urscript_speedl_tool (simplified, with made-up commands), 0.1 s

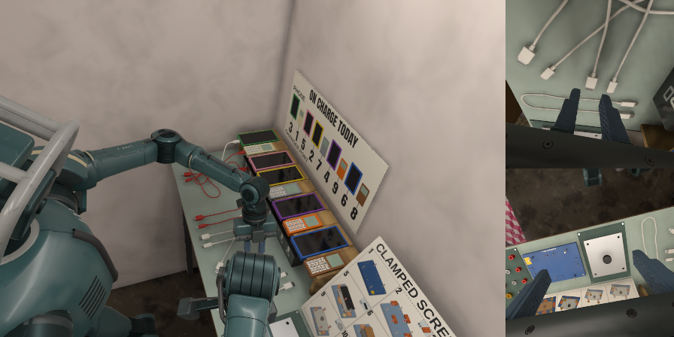R 33 598 223, 0 100 0, -33 0 94, 110. L 74 811 527, 7 94 -33, 98 0 21, 27. Base. Camera 866, 6 67 74, 100 -9 0

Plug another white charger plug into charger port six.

right: speedl(in_tool([0.000, 0.000, 0.000, 0.00, 0.00, 0.00]), a=5)
right: rq_move(0)
left: speedl(in_tool([0.011, 0.000, 0.028, 0.00, 0.00, 0.00]), a=5)
left: rq_move(193)
set_base([0.000, 0.000, 0.00])
